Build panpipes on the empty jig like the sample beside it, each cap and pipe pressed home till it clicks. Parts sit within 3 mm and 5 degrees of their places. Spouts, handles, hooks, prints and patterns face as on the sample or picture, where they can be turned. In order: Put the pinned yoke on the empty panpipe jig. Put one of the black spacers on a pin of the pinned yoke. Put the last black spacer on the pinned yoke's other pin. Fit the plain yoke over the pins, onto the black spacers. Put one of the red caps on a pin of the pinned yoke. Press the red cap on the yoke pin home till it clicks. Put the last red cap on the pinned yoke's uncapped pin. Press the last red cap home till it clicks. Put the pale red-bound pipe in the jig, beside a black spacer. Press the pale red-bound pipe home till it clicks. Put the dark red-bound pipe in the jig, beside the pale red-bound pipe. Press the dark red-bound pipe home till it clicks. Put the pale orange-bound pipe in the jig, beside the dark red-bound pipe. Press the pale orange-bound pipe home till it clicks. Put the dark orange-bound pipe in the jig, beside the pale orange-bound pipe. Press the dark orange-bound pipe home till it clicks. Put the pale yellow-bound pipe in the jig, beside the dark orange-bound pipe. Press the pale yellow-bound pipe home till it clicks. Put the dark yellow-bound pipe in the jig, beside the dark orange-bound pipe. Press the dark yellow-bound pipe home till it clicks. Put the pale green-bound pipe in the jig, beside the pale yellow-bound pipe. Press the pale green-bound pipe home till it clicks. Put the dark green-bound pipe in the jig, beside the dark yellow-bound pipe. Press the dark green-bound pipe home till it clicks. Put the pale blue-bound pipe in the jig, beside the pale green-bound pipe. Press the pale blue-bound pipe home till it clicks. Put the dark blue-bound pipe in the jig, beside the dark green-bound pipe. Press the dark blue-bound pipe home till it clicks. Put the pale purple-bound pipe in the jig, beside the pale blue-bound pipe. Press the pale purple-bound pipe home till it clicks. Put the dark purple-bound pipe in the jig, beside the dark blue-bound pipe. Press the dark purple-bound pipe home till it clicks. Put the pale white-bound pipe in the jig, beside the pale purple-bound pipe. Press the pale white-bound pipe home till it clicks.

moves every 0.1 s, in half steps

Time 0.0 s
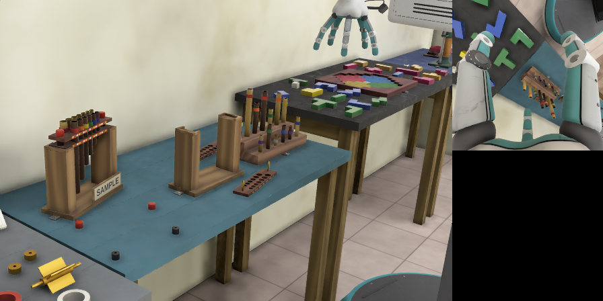C520 R596581699500600500423500436158t500410647i585472647m553573647r447573647l415472647e623433650

R502498498
Ri502499499l498499499
Ri510497495l490497495
Ri519494489l481494489
Ri518494489l482494489
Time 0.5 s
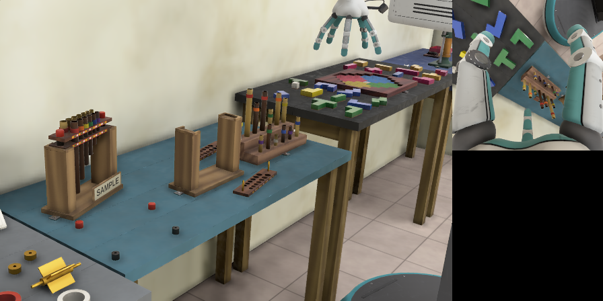C520 R596581699500600500423500436158t500410647i597468641m553573647r447573647l403468641e623433650

Ri516495489l484495489
Ri512496490l488496490
hold
Ri505499496l495499496
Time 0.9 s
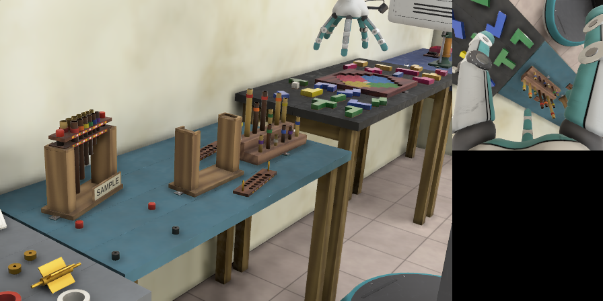C520 R596581699500600500423500436158t500410647i610464631m553573647r447573647l390464631e623433650

hold
R494500490500504500500t500504500i501500500m498497500r502497500l499500500
R481502475500508500500t500507500m496494500r504494500
R462506452500516500500t500510500m494492500r506492500
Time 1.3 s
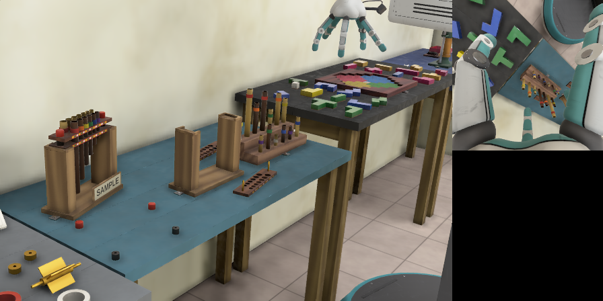C520 R593582695500600500420500440153t500415647i613463629m550568647r450568647l387463629e622433649

R444508430500524500500t500511500m494491500r506491500
R437510418500528500500t500509500m494491500r506491500
R433510417500528502500t500507500m494491500r506491500
R433510417500530502500t500505500m493491500r507491500
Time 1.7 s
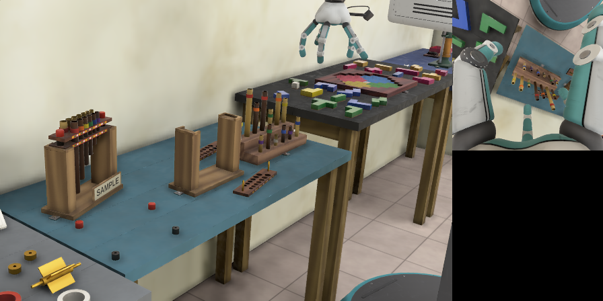C520 R580584679501600500411501455131t500426647i613464629m543559647r457559647l387464629e613432642

R433510415500530502500t500505500m493491500r507491500
R433510415500528502500t500506500m493491500r507491500
R435510418500530502500t500507500m493491500r507491500
R435510418498530502500t500508500m493491500r507491500
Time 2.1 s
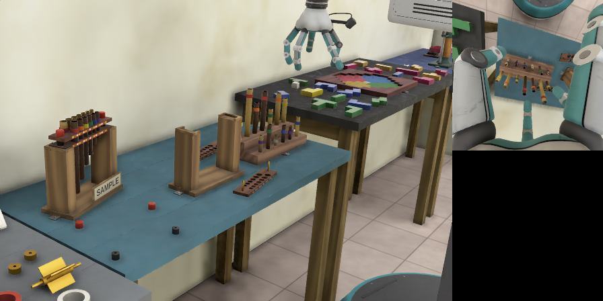C520 R563587658500600501402500480106t500434647i613464629m534547647r466547647l387464629e603433634

R433510417498528502500t500508500m493491500r507491500
R433510417500530502500t500509500m493490500r507490500
R435510418500530502500t500509500m493490500r507490500
R433508417498528502500t500509500m494491500r506491500
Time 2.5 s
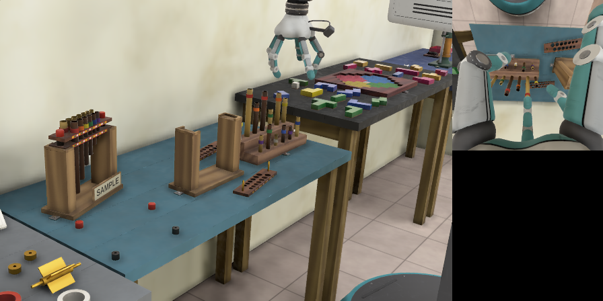C520 R548590640500600501400500502081t500445647i613464629m526536647r474536647l387464629e594437624

R433510417498530502500t500509500m497495500r503495500
R433510417500530502500t500510500m498497500r502497500
R435510418500528500500t500511500
R435508418498528502500t500503499m498497499r503497499
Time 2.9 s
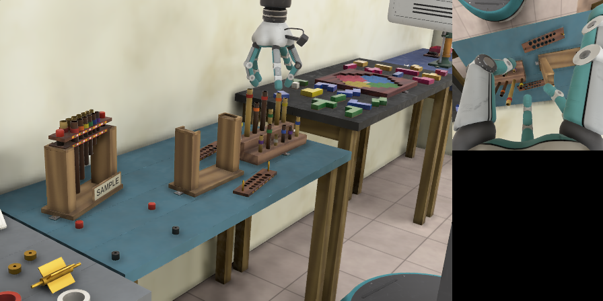C520 R534592623500600501402500521068t500455647i613464629m524532647r476532647l387464629e586442613

R435508418498530502500t500509497i498500502m494492497r506492497l502500502
R435510418500530502500t500503500i500499500m499500500r501500500l500499500
R433510417500530502500t500505499i499500500m498498499r501498499l501500500
R433508417498528502500t500509498i498501502m497496498r503496498l502501502
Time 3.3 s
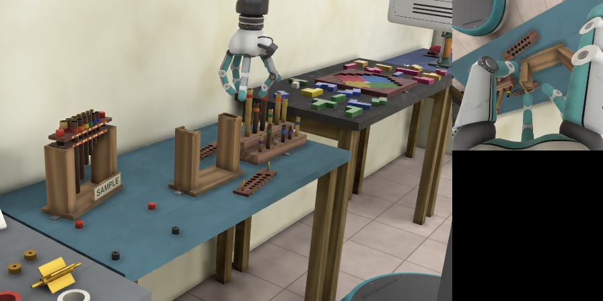C520 R519595605500600501410500543058t500461646i612463630m521529646r479529646l388463630e579449603

R434508420498528502500t500500501i501500499m502502501r498502501l499500499
R446508432500524502500i504499496l496499496
R462506450500518502500t500495502i504499497l496499497
R480502471500510502500i503499497l497499497
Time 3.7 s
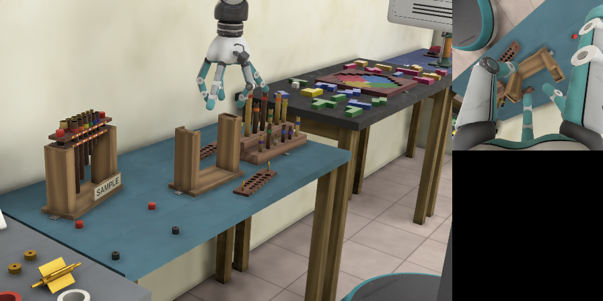C520 R507597590500600500419500559060t500462647i611464631m522530647r478530647l389464631e574457595

R492498488m501501500r499501500
hold
R504498501500500500500
R504498501
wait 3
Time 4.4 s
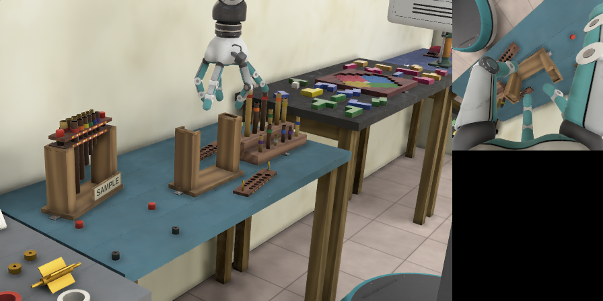C520 R505597588500600500420500560062t500461647i613463629m523531647r477531647l387463629e574458594

R504494501
hold
hold
R506500501
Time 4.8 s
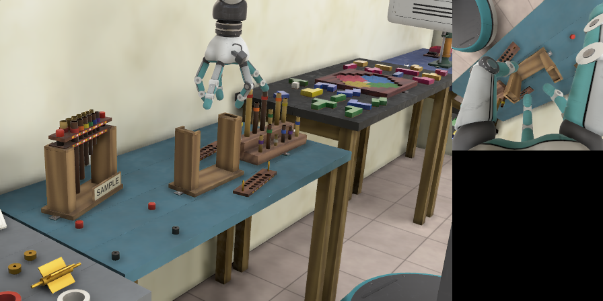C520 R506596589500600500420500560062t500461647i613463629m523531647r477531647l387463629e574457594

R514508509500498500500
R527520518500494500500
R544536532500492500500
R558548542500490500500
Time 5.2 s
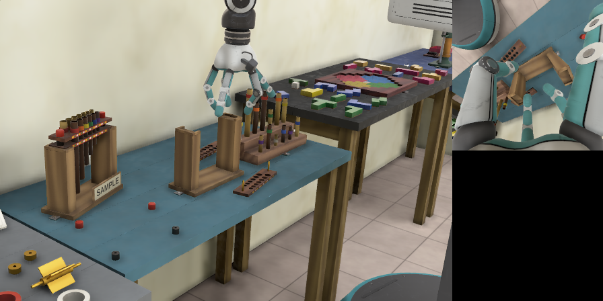C520 R513603594500600500417500556062t500461647i613463629m523531647r477531647l387463629e573457596

R565554548500486500500
R567558548500486500500
R562564543500488500500
R551572536500490502500
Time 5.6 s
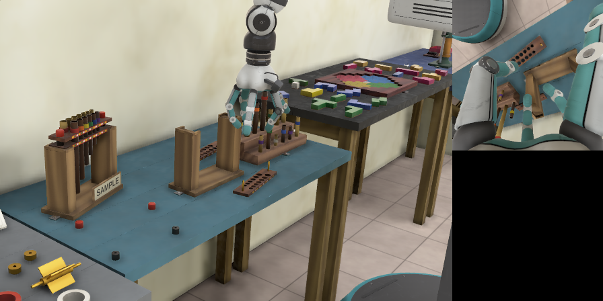C520 R526617604500600500412500548062t500461647i613463629m523531647r477531647l387463629e571461602

R532584524500494500500
R512592509
R504596501
R502590498
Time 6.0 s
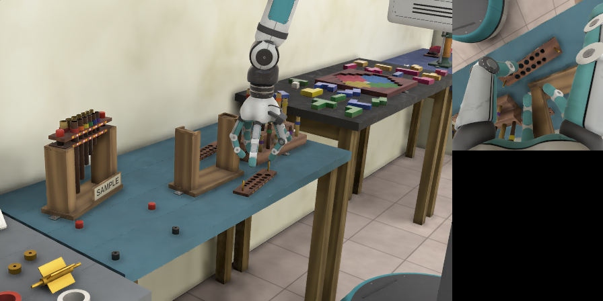C520 R528638606501600500411501546062t500461647i613463629m523531647r477531647l387463629e565477605

R502570498
R502546500
R502520500
R502504500
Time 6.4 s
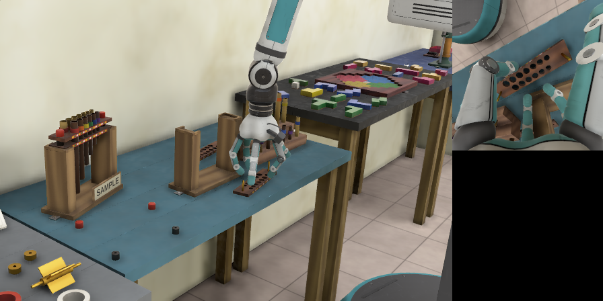C520 R528647606500600500411500546062t500461647i613463629m523531647r477531647l387463629e563488605

hold
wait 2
R500502500
R500506500
R502510500
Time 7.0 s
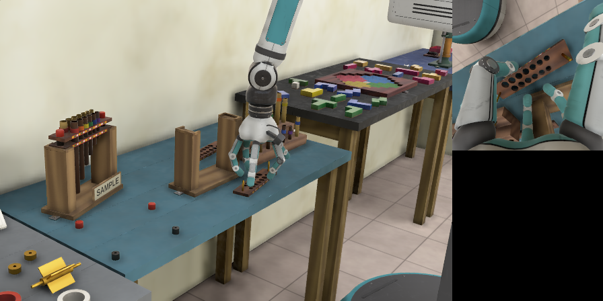C520 R528648606500600500411500546062t500461647i613463629m523531647r477531647l387463629e563489605

R502510500
R502510500
R502508500
R502508500
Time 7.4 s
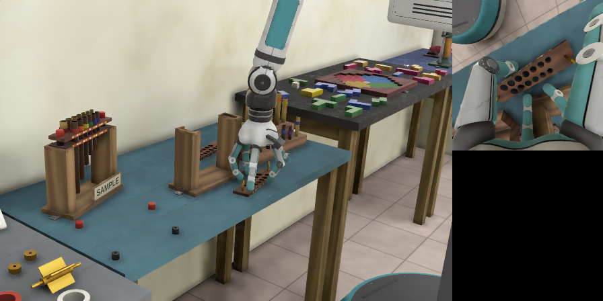C520 R528651606500600500411500546062t500461647i613463629m523531647r477531647l387463629e562491605

R502508500
R502510500
R502510500
R500508500
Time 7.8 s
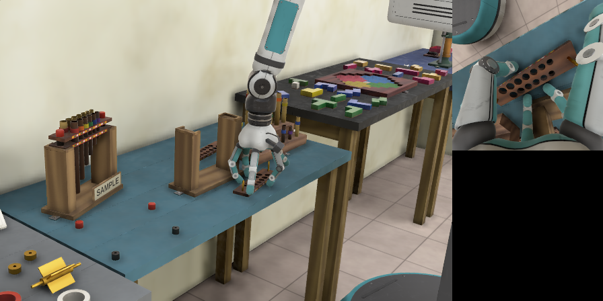C520 R528653606500600500411500546061t500461647i613463629m523531646r477531646l387463629e562494605

R500508498
R502498498
Rr501502500
R502498500m500501500
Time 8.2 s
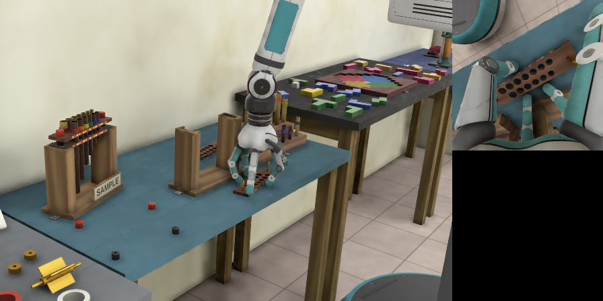C520 R528653606500600500411500546062t500461647i613463629m523531646r477532646l387463629e562494605

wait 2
Rr499500500
R502498498t500504500m498498500r501497500
Rt500507500m496495500r503494500
R500498498t500510500m494492500r506492500
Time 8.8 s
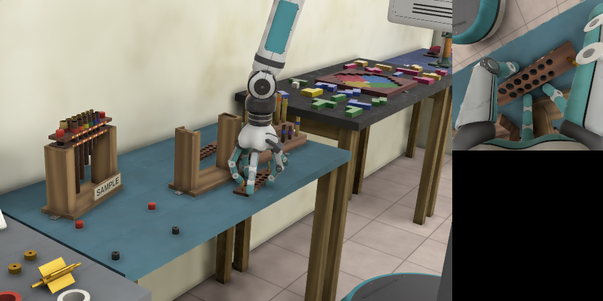C520 R528653606500600500411500546058t500464647i613463629m522530646r478530646l387463629e562494605

Rt500511500m493491500r507491500
Rt500505500m497496500r506492500
Rt500501500m500499500r500499500
Rt500504497i496501503m500498498r500498498l503501503
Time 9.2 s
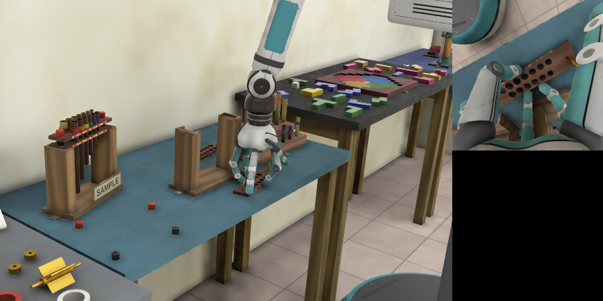C520 R528653606500600500411500546045t500470647i613463629m518525647r483525647l387463629e562494605

Ri494502505r499499498l506502505
Rt500504498i494502505l506502505
Ri495502504l505502504
R502492500i496501504l506502504
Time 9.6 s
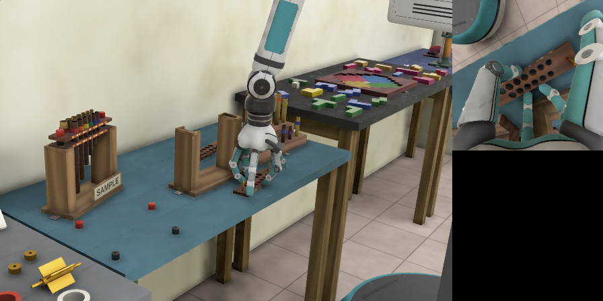C520 R528653606500600500411500546045t500470646i606465634m518525646r482526646l393465634e562494605

R502474500i496501503r500497500l505502504
R502452500i496501503
R502424498i498501501m499499500r501499500
R502400498i498501501m499499500l501500501
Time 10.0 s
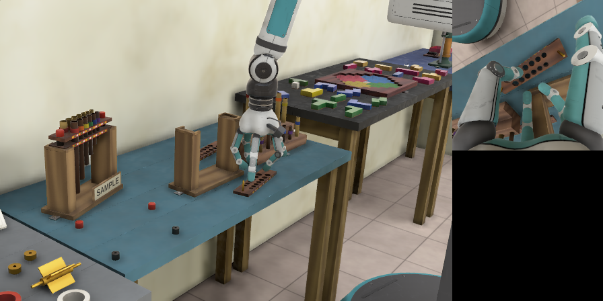C520 R528643606500600500411500546041t500473645i603467637m517524645r482523646l397467637e564485605

R502392500t500498501i510497492m501501501r501501500l490496492
R504432501500500500500t500502501m499499501r502498501
Rm498498501
Rr502497501
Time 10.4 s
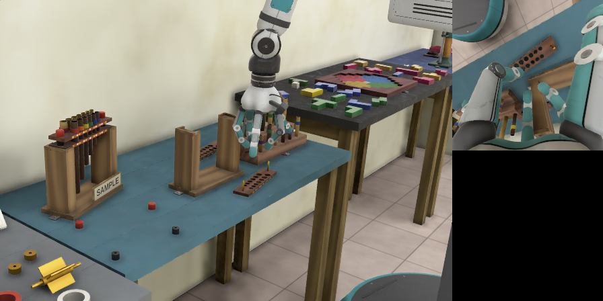C520 R528629606500600500411500546038t500475646i612464630m516523647r484522647l388463630e567471605

Rt500501500m499499500r501499500
Rt500503499i498501502m499498499r502497499l501501501
R502502500t500496500i501500499m501501500r499502499l499500499
R502514500t500492500m503504500r496505500l499500499
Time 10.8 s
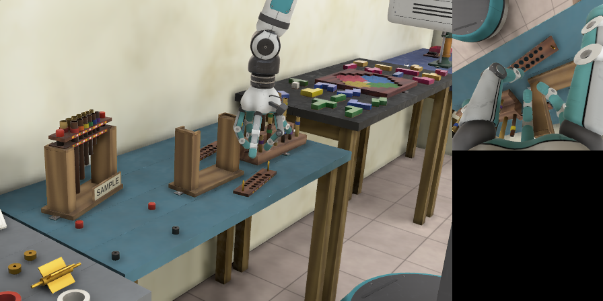C520 R528630606500600500411500546036t500475646i612464630m516522646r485521646l388464630e567472605

R502528500t500488501m505507501r494508501
R502536500t500489500m507509500r493509500
R504540501m505507500r495507500
R502540500500498502500t500496500
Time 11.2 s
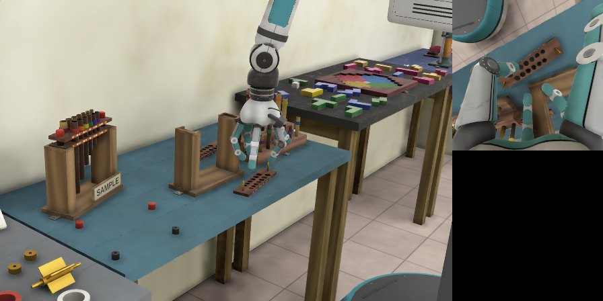C520 R528637606500600500411500546057t500463646i613464629m521529646r479529646l387463629e565479605

R502538500
R502534500
R504528501
R502514500
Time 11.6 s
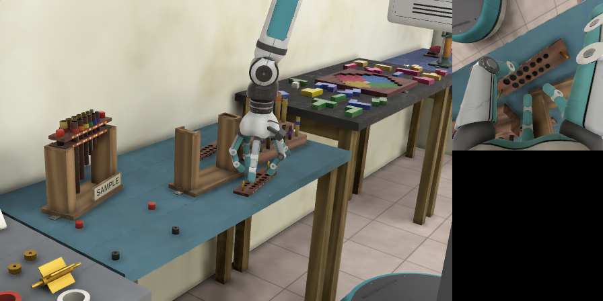C520 R528646606500600500411500545062t500461646i613464629m523531646r477532647l387463629e563486605

hold
hold
R502514500
R502528500
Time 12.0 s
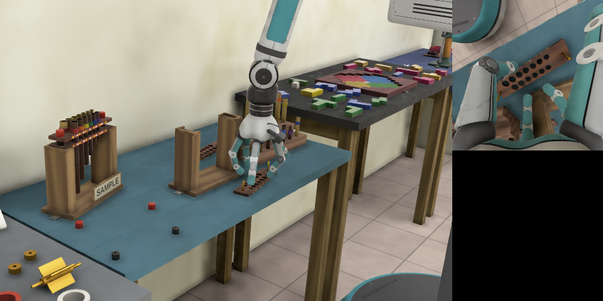C520 R528648606500600500411500545062t500461646i613464629m523531646r477532647l387463629e563488605

R502532500
R500526500t500501500m499499500r501499500
R502514500t500505500m497496500r503496500
R502504498t500508500m495493500r505493500
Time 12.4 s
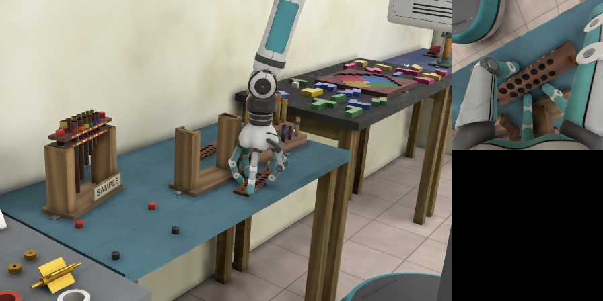C520 R528653606500600500411500545057t500464647i613464629m521529647r478530647l387463629e562494605

Rt500511500m494491500r506491500
Rt500501500m499499500r501499500
Rt500503499i496501503m498498499r502498499l503501503
Rt500502498i494502505l506502505
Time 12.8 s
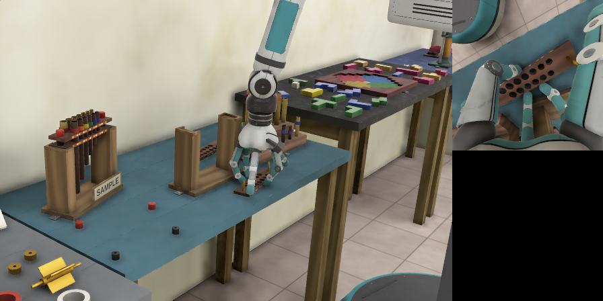C520 R528653606499600500411500545047t500469646i611464630m518526646r482526646l388464630e562494605

Rt500506498i494502505m497496498r503496498l506502505
R502498500i494502505l506502505
Rt500504499i494502504m498496499r502496499l506502505
Ri494502504l506502505
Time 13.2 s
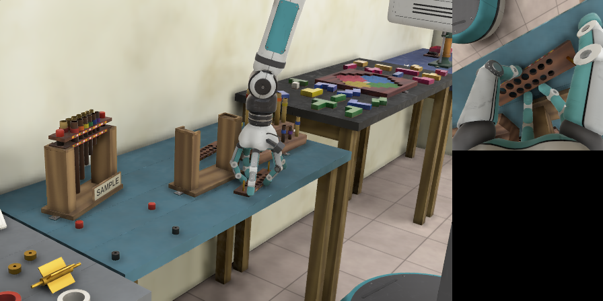C520 R528653606499600500411500545044t500470646i605466635m517525646r483525646l394466635e562494605

Rt500505498i494502504l506502504
R502500500m499496499r501496499
Ri496501503l503501502
R502500500i495501503l505502503
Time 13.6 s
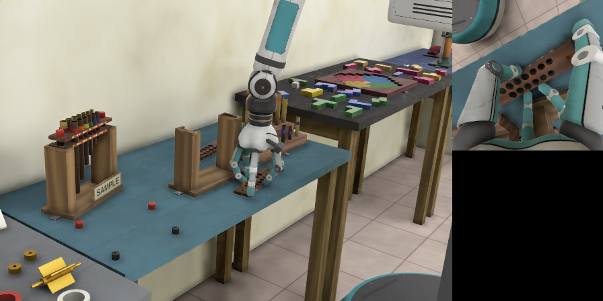C520 R528653606499600500411500545044t500470646i599468639m517524646r483525646l401468640e562494605

Ri495501503l506502503
Ri494502503l504501502
Ri495502503m499496499r501496499l504501502
hold
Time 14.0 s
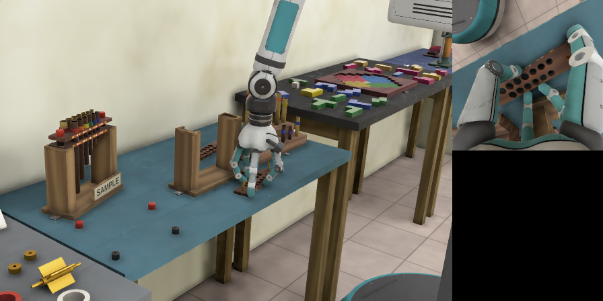C520 R528653606499600500411500545044t500470646i593470643m517524646r483524646l406469643e562494605

hold
R502498500
R502494500
R502490500i501500500r500496499
R502486498
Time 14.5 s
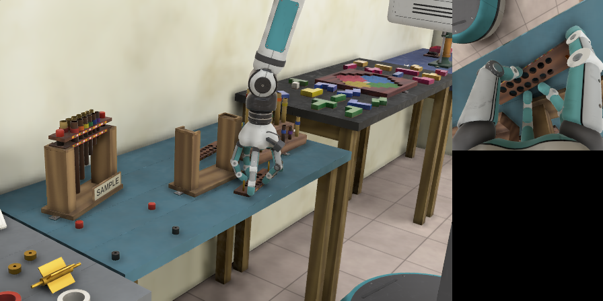C520 R528652606499600500411500545039t500474645i592470644m517522646r483522646l407470643e562493605

R502482498m498498499r502498499l499500500
R502478500t500501500i501499499l499500499
R502476500
R502480500t500498503i520493486m500500502r500500502l480494486
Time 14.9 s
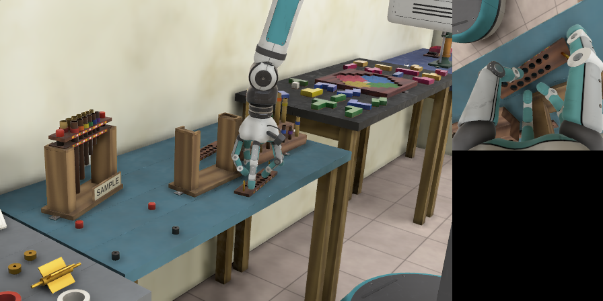C520 R528648606499600500411499545035t500475644i594469643m515521645r485521645l407470643e563489605

Rt500496502m502502501r498502501
Rt500500501i514496490m500499500r500499500l486495490
Rt500499500i506498495m501501500r499501500l494498495
Rt500496500m503504500r498504500
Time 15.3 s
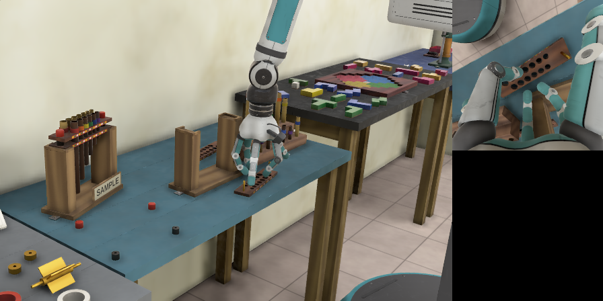C520 R528647606499600500411500545038t500473646i611464631m516521646r484522646l389464631e563488605

R504500499t500491501m505507501r495507501
Rt500491501m505508501r495508501
R504500499t500494500
R502502500m502503500r498503500
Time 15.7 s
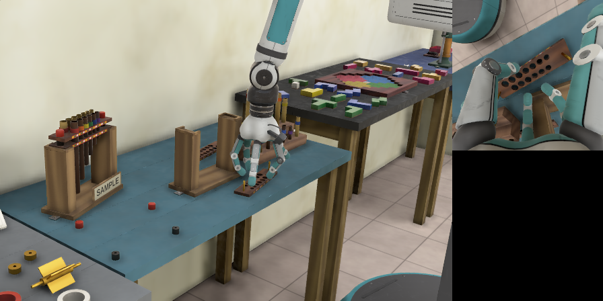C520 R529648606499600500411500545056t500464647i613463629m521529647r479530647l387463629e563488605

R502504500
R502506500
R504510499
R504516499
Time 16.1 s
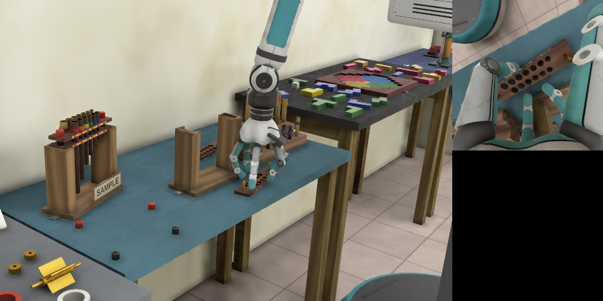C520 R529650606499600500411500545058t500463646i613463629m522530647r479530647l387463629e563490605

R502518500
R500514500
R502510500
R502506500
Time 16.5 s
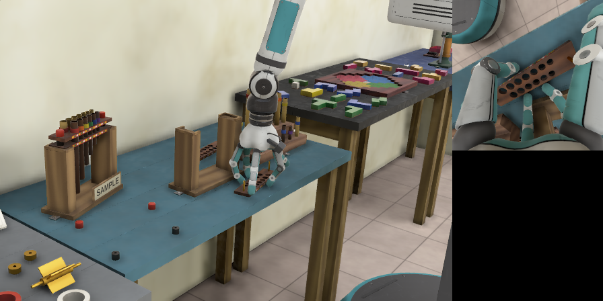C520 R529653606499600500411500545058t500463646i613463629m522530647r479530646l387463629e562494605

R502502500
hold
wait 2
R507500497
R512498494
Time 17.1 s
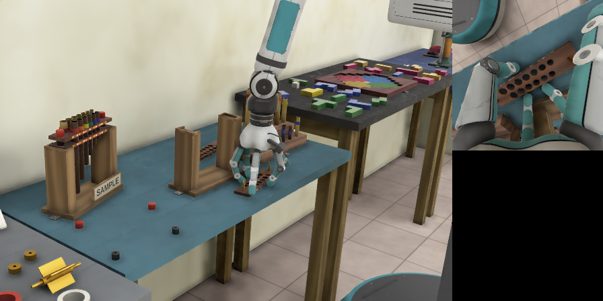C520 R529653606499600500411499545058t500464646i613463629m522530646r479530646l387463629e562494605

R514498493
R516498493r499500500
R516498493
R514496493
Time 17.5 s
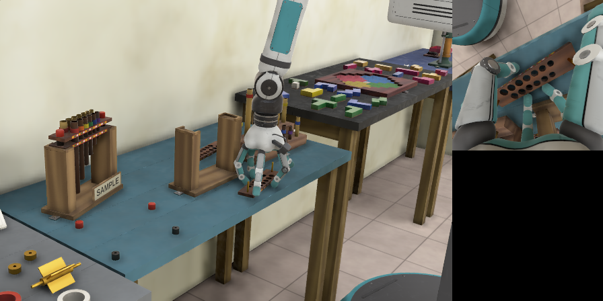C520 R532653605499600500411499545058t500463646i613463629m522530647r478531646l387463629e562493604

R512484494r499499501
R509472496t500498500m501502500r499501500
R516458491t500494500m503504500r497504500
R530450486t500494500m504505500
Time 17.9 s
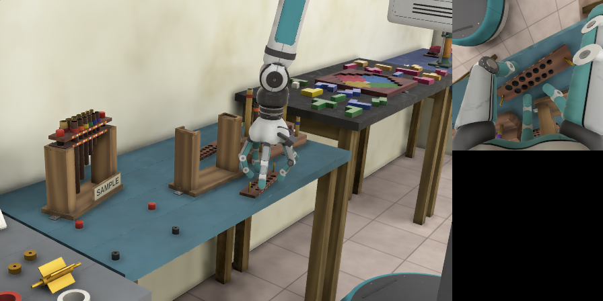C520 R535646603499600500411499545064t500460646i613463629m523532647r476532647l387463629e563487603

R528456486
R521470488r499502500
R513486495500500498500
hold
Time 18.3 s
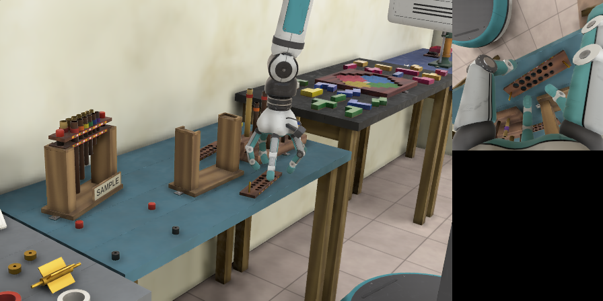C520 R539641601500600500411500545070t500457646i613463629m526535647r475535647l387463629e565480601

R502498500
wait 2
Rt500493502m504505502r496506502
Rt500480505m512516504r488517504
Rt500465503m522530502r478530502
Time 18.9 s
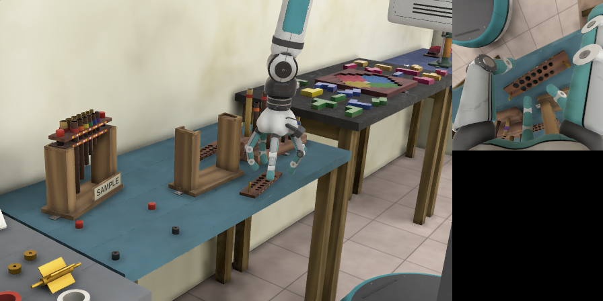C520 R539641601500600500411500545084t500450649i613463629m529540649r471540649l387463629e565480601

Rt500461498m522531498r478531498
Rt500474496
Rt500485496m509512496r491512496
Rt500493498
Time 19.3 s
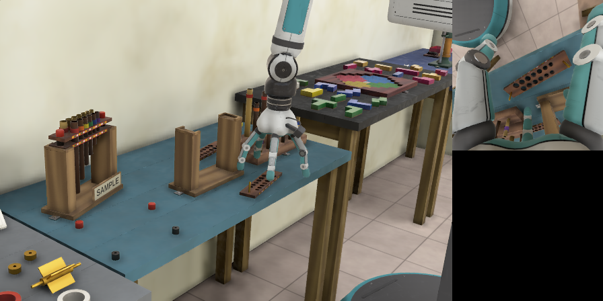C520 R539641601500600500411500545157t500413647i613463629m551570647r449570647l387463629e565480601

hold
hold
Rt500501500
Rt500508500m497497500r502497500
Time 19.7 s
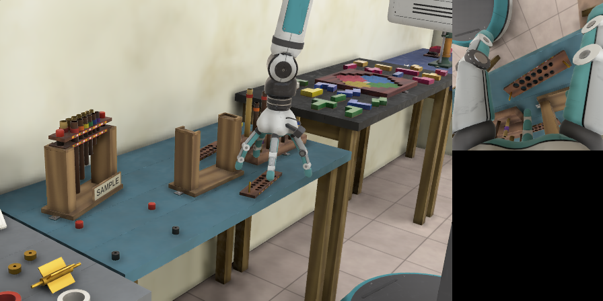C520 R539641601500600500411500545158t500409646i613463629m553572646r447572646l387463629e565480601

Rt500511500m495494500r505494500
Rt500512500m494492500r506492500
Rt500510500m494491500r507491500
Rt500508500m494491500r506491500
